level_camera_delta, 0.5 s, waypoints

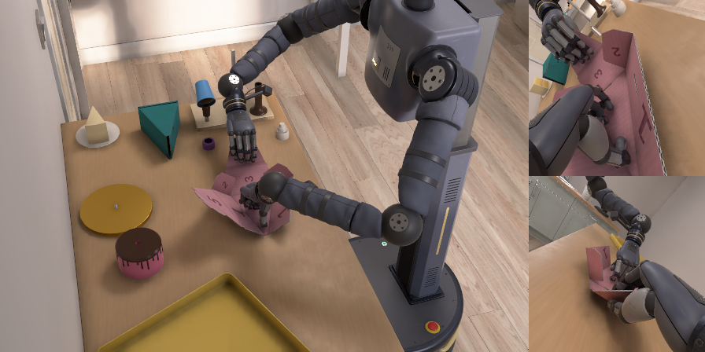R -41 1266 1500, 11 88 -46, 21 -47 -86, 0, tips 15 40 123, 21 52 123, 4 53 124, -12 54 121, -28 58 110. L -18 1318 1325, -13 99 -3, 24 0 -97, 31, tips 15 -16 107, 16 -79 108, 6 -44 74, -10 -40 66, -21 -39 59. Base. Camera 2167, 0 66 75, 100 0 0

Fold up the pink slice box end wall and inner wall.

R510460470513500503500t499515494i499487493m500497498r500500500l500500500 L500510500498500498504t501500500i499492503m500500500r501500500l500500500 B500500500
